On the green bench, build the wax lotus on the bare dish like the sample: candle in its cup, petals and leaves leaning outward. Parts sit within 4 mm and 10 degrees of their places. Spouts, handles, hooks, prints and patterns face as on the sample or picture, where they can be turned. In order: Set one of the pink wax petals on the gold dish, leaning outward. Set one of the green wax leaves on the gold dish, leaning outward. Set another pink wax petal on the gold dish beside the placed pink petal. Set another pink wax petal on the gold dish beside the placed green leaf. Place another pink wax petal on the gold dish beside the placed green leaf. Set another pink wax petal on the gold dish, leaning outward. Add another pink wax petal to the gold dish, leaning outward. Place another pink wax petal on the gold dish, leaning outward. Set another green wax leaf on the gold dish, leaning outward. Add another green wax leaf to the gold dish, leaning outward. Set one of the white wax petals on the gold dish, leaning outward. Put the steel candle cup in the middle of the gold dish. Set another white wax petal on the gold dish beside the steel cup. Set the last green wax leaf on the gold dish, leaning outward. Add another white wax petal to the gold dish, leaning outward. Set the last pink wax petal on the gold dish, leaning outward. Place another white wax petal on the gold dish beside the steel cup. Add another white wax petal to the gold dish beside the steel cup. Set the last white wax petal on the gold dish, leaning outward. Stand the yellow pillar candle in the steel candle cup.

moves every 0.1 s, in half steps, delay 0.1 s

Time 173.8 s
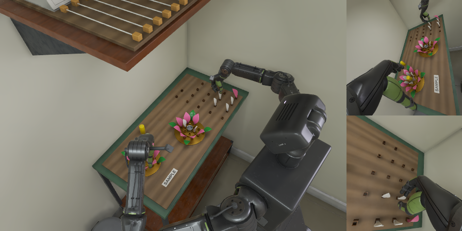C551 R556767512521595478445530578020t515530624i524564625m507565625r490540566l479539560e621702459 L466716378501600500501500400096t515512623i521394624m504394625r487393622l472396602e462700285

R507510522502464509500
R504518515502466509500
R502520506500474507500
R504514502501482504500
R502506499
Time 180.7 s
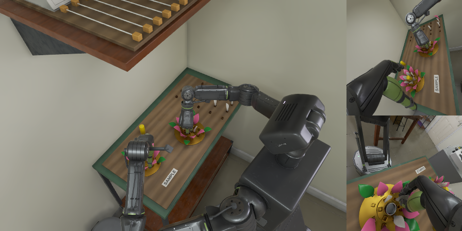C551 R509769442501598518490518402001t515538624i524554626m506555625r490543556l478542551e581710450 L465716377501600500501500400096t515512623i521394624m504394625r487393622l472396602e462700285

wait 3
R503498500
R504498502
R505498504
R504498502
hold
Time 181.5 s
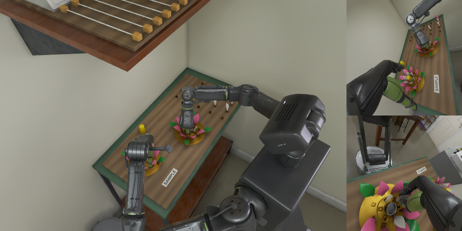C551 R509770443501598518491518402001t515538624i524554626m506555625r490543556l478542551e580710450 L465716377501600500501500400096t515512623i521394624m504394625r487393622l472396602e462700285

hold
R502500499
R503502498
R504504499
R503504500
R503506500
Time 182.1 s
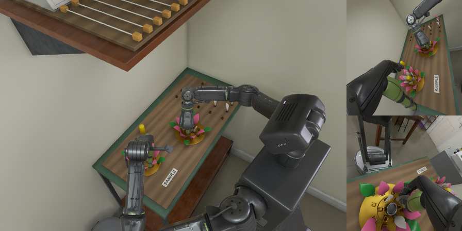C551 R509771443501598518491518402001t515538624i524554626m506555625r490543556l478542551e580711449 L465716377501600500501500400096t515512623i521394624m504394625r487393622l472396602e462700285

R503508498
R503510498
R502510499
R503510500
R503508500
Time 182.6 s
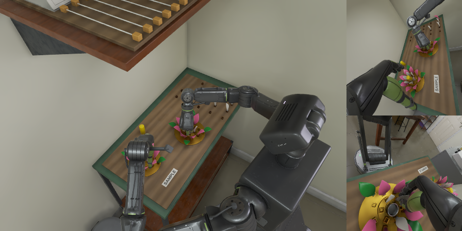C551 R509774442501598518491518402001t515538624i524553626m506555625r490543556l478542551e580712449 L465716377501600500501500400096t515512623i521394624m504394625r487393622l472396602e462700285

R503506500
hold
hold
Rt500511496i499494497m500495498
R502496499t500504499i500498499m500498499
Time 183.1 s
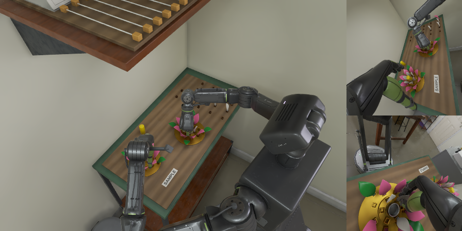C551 R509775442501598518491518402001t515538624i524553626m506555625r490543556l478542551e580713448 L465716377501600500501500400096t515512623i521394624m504394625r487393622l472396602e462700285

Rt500499500i500501500m500501500
R503494498t500497500i500503500m500503500
R503490498t500495500i500505500m500505500
R502484496t500493500i499509500m500507500r500500503l500499501
R501478492t501496500i500507500m500505500r500499504l501498505e498486504
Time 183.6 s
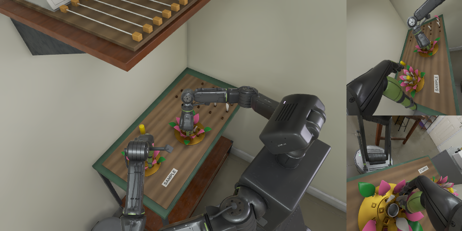C551 R509774442501598518491518402010t514534624i524558625m506559625r490543556l478542551e580713449 L465716377501600500501500400096t515512623i521394624m504394625r487393622l472396602e462700285

R502472489i500504500r500496505l500498504
R503468488r500498505l501499506
R502466486500502500500r500501504
R506466498501508502500r500501503l501499504
R513470510504514502500r500500502l500500502
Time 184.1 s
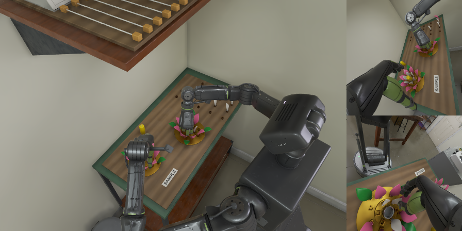C551 R509766439501598519490519402017t515531624i524563625m506563625r490541564l479540558e581709450 L465716377501600500501500400096t515512623i521394624m504394625r487393622l472396602e462700285

R524476525504522502500l500500501
R535480536505532504500t500499500i500501500m500502500r500499501
R546490551507536502500
R552496559507536502500m500501500
R554498562508536501500e563490517
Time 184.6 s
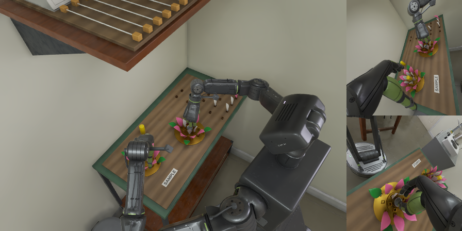C551 R518761449506597523464524410019t515530624i524564625m506564625r490540566l479539560e592707455 L465716377501600500501500400096t515512623i521394624m504394625r487393622l472396602e462700285

R554498562508536501500e561486514
R553498563508536501500
R551500561507536500500
R553500560507536500500
R553498560507536500500
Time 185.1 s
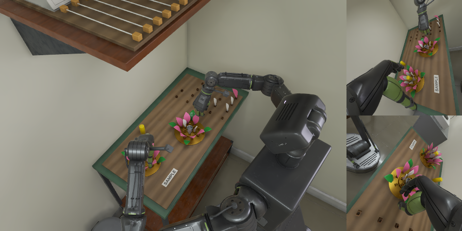C551 R532761467515595527436530429019t515530624i524564625m506564625r490540566l479539560e610705459 L465716378501600500501500400096t515512623i521394624m504394625r487393622l472396602e462700285

R551498561509536498500
R553498563508536497500
R553498563508536497500
R553498563508536497500
R550498560508536497500e523488500
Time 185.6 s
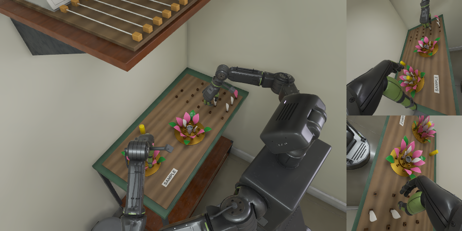C551 R547761485526593526417536458019t515530624i524564625m506564625r490540566l479539560e621703459 L465716378501600500501500400096t515512623i521394624m504394625r487393622l472396602e462700285

R551498561508536497500e518486501
R551498561506536495500
R551498561506536495500
R551498561506536495500
R551498564505536494500
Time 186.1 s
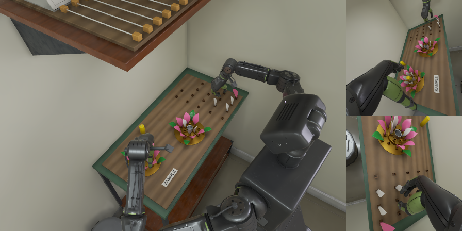C551 R561762503539590520409541491019t515530624i524564625m506564625r490540566l479539560e627700459 L466716378500600500501500400096t515512623i521394624m504394625r487393622l472396602e462700285

R551498564505536494500
R550498560507534492500
R547506555504534492500
R540518550504536492500
R528532537504536492500
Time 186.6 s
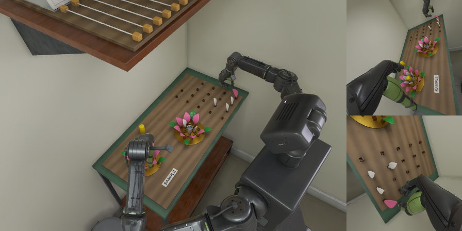C551 R575763520550586508415547524019t515530624i524564625m506564625r490540566l479539560e624700459 L466716378500600500501500400096t515512623i521394624m504394625r487393622l472396602e462700285

R517542522504532492500
R508536511504526495500
R504522502503518498500
R502508496
R500500497
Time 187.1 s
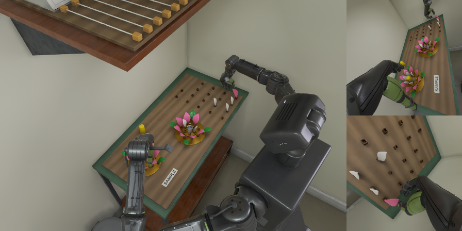C551 R579772525555583497426551544019t515530624i524564625m506564625r490540566l479539560e616703459 L465716378501600500501500400096t515512623i521394624m504394625r487393622l472396602e462700285

hold
hold
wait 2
R499498496
R498496494
R501496494
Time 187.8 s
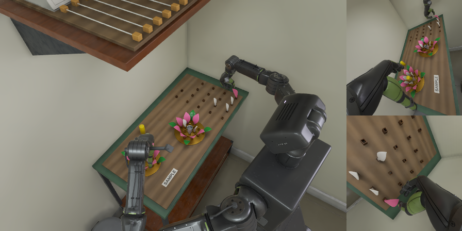C551 R578772525555583497426551544019t515530624i524564625m506564625r490540566l479539560e615703459 L466716378501600500501500400096t515512623i521394624m504394625r487393622l472396602e462700285

hold
hold
hold
R512510489502500499500
R523520480e529504498
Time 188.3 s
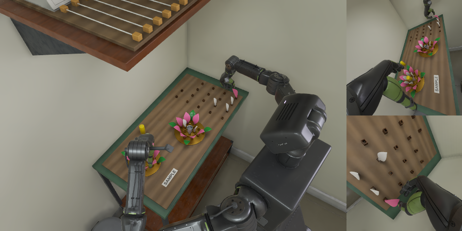C551 R578773524555583497426551544019t515530624i524564625m506564625r490540566l479539560e616703459 L466716378501600500501500400096t515512623i521394624m504394625r487393622l472396602e462700285

R527522479e530504497
R524522482t500504500i500495500m500495500e525504496
R518520484
R513514488t500504500i500494500m500495500
R505506494t500504500i500494500m500495500
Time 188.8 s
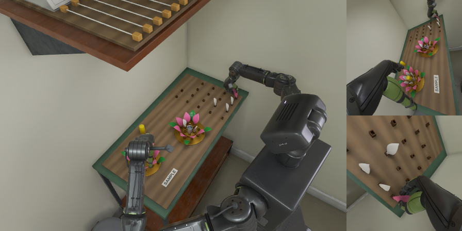C551 R585779519556583498426551545012t515533624i524560626m506560625r490540566l479539560e624704458 L466716378500600500501500400096t515512623i521394624m504394625r487393622l472396602e462700285

Ri500494500m500495500
Rt500501500i500494500m500495500
Rt500499500i500499499m500495500
Rt500504499i499497499m500499499
Rt501511497i499496498m500498498r500500498l500500498
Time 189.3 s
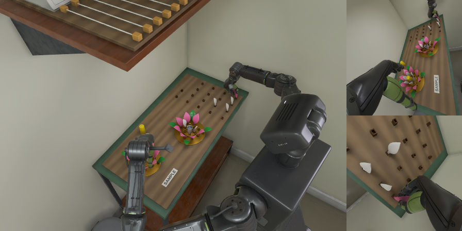C551 R585780519556583498426551545006t515533625i524554626m506554626r490540566l479539560e625705458 L466716378501600500501500400096t515512623i521394624m504394625r487393622l472396602e462700285

Rt501516495i498493498m500496497r500500497
R502494496t502516495i498493497m499494497r500500497l501500497
R500492497i498492497r500500497
R502486499r500500497l501501498
R502482499m500493497r500500497l501501498
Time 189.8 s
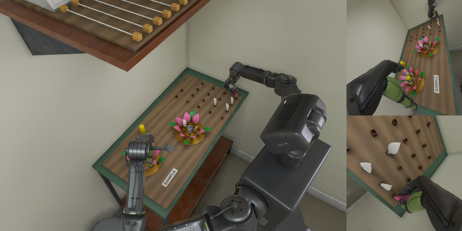C551 R585779519556583497426551545004t515536624i524554626m506555625r490540562l479539556e625705458 L466716378500600500501500400096t515512623i521394624m504394625r487393622l472396602e462700285

R500478497r500500497l500500498
R499474496500502500500l500500498
R498468494500506500500r500501497l500500498
R493462490500514500500
R485446484500524500500l500501498
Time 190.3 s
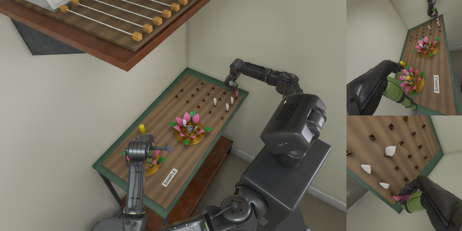C551 R584772519556583496428551547004t515536624i524554626m507555625r491540558l479540553e626702458 L466716378500600500501500400096t515512623i521394624m504394625r487393622l472396602e462700285

R480434477500532500500
R474434469500536500500r499501499
R469444466502536499500
R465466464500536500500
R465486461500536500500r500502499l500501499
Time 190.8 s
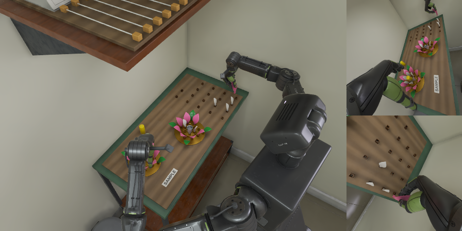C551 R577757511552583479446551567004t515536624i524554626m507555625r490541556l478541551e626698459 L466716378500600500501500400096t515512623i521394624m504394625r487393622l472396602e462700285

R467496463500536500500
R467498463500536500500e477498502
R468500461500536500500
R467498460500538500500
R468498461500538500500
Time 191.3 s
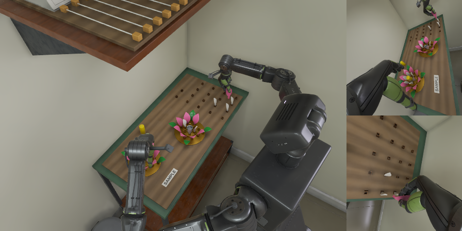C551 R568757500542583462473551581004t515536624i524554626m507555625r490543555l478542550e621698460 L466716378501600500501500400096t515512623i521394624m504394625r487393622l472396602e462700285

R467496463500536500500
R467496463500536500500
R468498461500536500500
R470498460502536499500
R468498461502536499500
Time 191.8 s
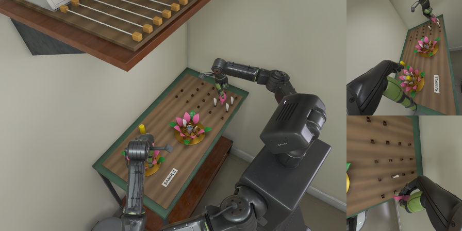C551 R558757489527582450503551586004t515536624i524554626m507555625r490543555l478542550e615700460 L465716378501600500501500400096t515512623i521394624m504394625r487393622l472396602e462700285

R468498461501538502500
R468498461501538502500
R470498460500536500500e476502498
R469498459500536500500e474500499
R468496461500536500500e474496499
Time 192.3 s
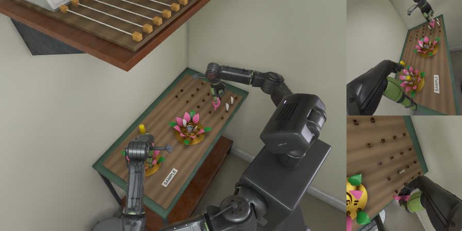C551 R548757479508583445533550580004t515536624i524554626m507555625r490543555l478542550e609702459 L465716378501600500501500400096t515512623i521394624m504394625r487393622l472396602e462700285

R468498461500536500500e474494499
R469496459500538500500e477488500
R470498460500538500500e477490500
R470498460500536500500e474488499
R470498460500536500500e476492498
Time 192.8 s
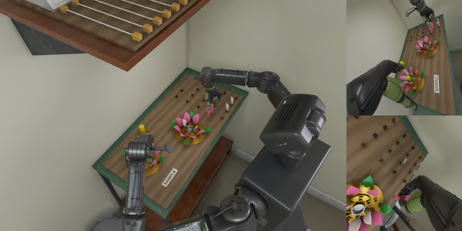C551 R538757468489583445560550563004t515536624i524554626m507555625r490543555l478542550e604700459 L465716378501600500501500400096t515512623i521394624m504394625r487393622l472396602e462700285

R470502460500536500500e475500496
R470512460499536498500e474516492
R473528465499536498500e480524490
R480544470500536500500e486528491
R487554480500536500500e493530490
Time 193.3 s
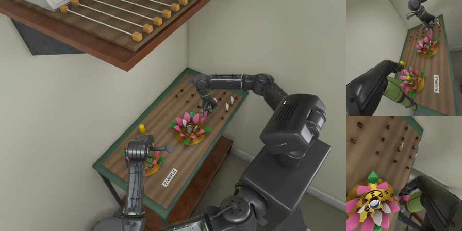C551 R529761457473583452578549539004t515536624i524554626m507555625r490543555l478542550e598702458 L465716377501600500501500400096t515512623i521394624m504394625r487393622l472396602e462700285

R494554485500536500500
R500540493502528499500
R503524498501518502500
R502510499501508502500
hold
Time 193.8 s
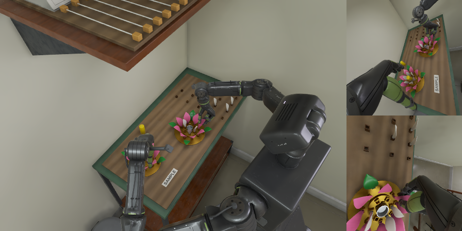C551 R527773455461583460586548518004t515536624i524554626m507555625r490543555l478542550e597708456 L465716378501600500501500400096t515512623i521394624m504394625r487393622l472396602e462700285

hold
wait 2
R504498499
R506498501
hold
hold
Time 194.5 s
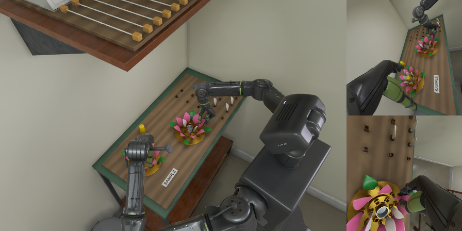C551 R528773455462584461586548518004t515536624i524554626m507555625r490543555l478542550e598708456 L465716377501600500501500400096t515512623i521394624m504394625r487393622l472396602e462700285

hold
R502500499499502498500
R501500502500504497500
R501502502500502497500
R502504499
R502506499
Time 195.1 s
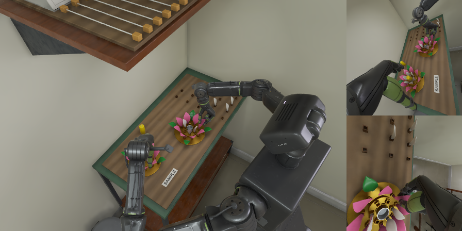C551 R528773456463584461587546516004t515536624i524554626m507555625r490543555l478542550e597709456 L465716377501600500501500400096t515512623i521394624m504394625r487393622l472396602e462700285

R502508499
R502510499
R502510499
R502508499
R502508499
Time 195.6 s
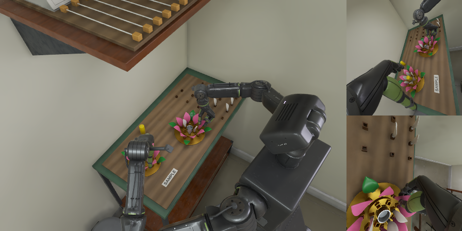C551 R528777456463584461587546516004t515536624i524554626m507555625r490543555l478542550e596710455 L465716377501600500501500400096t515512623i521394624m504394625r487393622l472396602e462700285

R502508499
hold
hold
R504498499t502513496i498494498m499494497
R504496499t501505499i499498500m500497499
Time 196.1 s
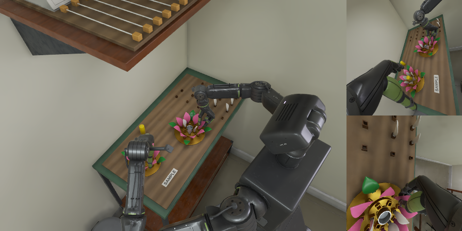C551 R528778456463584461587546516004t515536624i524554626m507555625r490543555l478542550e596711455 L465716377501600500501500400096t515512623i521394624m504394625r487393622l472396602e462700285

Rt500499500i500501500m500501500
R504494499t500497500i500502500m500503500
R507490500t500496499i500505499m500505499
R511486502t500494500i500509500m500508500r500498504l500498503
R518480501t500497500i500507500m500506500l500499503
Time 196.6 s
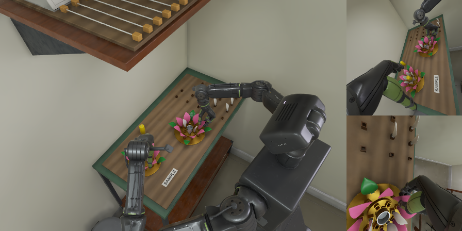C551 R529777456463584461587546516011t515532624i524558625m507559625r490543556l478542551e597710456 L465716377501600500501500400096t515512623i521394624m504394625r487393622l472396602e462700285

R525474504t500499500i500504500r500498507l501498506
R529470505t500501500l501499503
R531470504r500500502
R521478504502494499500r500500502l500500502
R509486506502486499500r500500502
